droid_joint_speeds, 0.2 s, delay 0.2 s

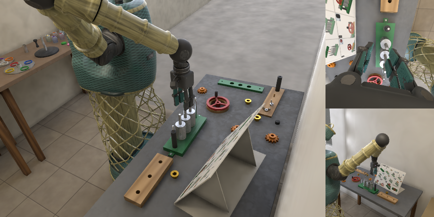R joints 156 41 19 131 -60 -53 -26, 543 -267 242, 0 0 -100, -97 24 0, 41. Torso joints 645. Base. Camera 982 -1029 862, -47 65 -59, 85 52 -10

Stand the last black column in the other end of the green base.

[-0.26, -0.37, 0.38, -0.26, 0.25, 0.02, 0.12, 0.59, -0.001, 0.000, 0.000, 0.00]
